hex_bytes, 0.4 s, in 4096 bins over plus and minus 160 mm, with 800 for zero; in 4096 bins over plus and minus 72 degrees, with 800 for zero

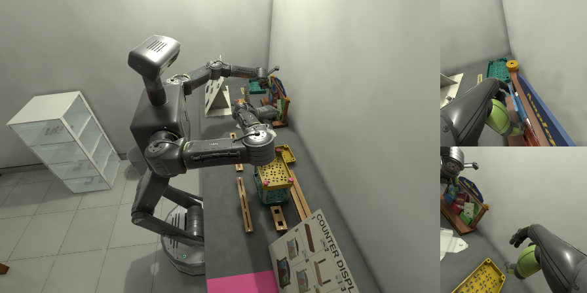R 188 675 855, 35 91 20, 80 -41 44, 39, tips 15 20 124, 23 74 125, 7 74 125, -10 40 66, -21 39 59. L 284 797 1354, 45 89 0, 11 -5 -99, 47, tips 14 -5 124, 15 -90 125, 6 -44 65, -10 -42 57, -22 -41 52. Base. Camera 925, -6 69 72, 100 8 0

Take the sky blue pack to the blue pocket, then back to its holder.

8008008008008008009708008008008008008008008008008008008008008008007E28087DF7FB85F7F8AB5800800800800800800800800800800800800800800800800800800
